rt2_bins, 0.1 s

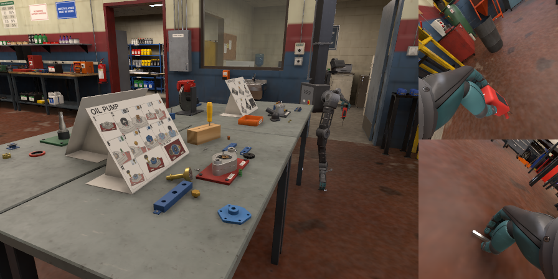R 6 -353 24, 2 6 -100, -41 -91 -6, 22, tips 15 28 125, 21 65 125, 4 66 125, -12 66 122. L 500 221 690, 0 0 -100, -91 42 0, 36, tips 15 -21 124, 22 -71 125, 4 -72 125, -12 -65 122. Base. Camera -1407 -2591 1237, 12 95 -29, 99 -12 1

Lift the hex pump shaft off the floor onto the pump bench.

0 128 128 127 128 128 128 197 128 128 128 128 128 128 128 128 128 128 128 128 128 128 128 128 128 128 200 128 128 128 128 128 128 128 128 128 128 128 128 128 128 128
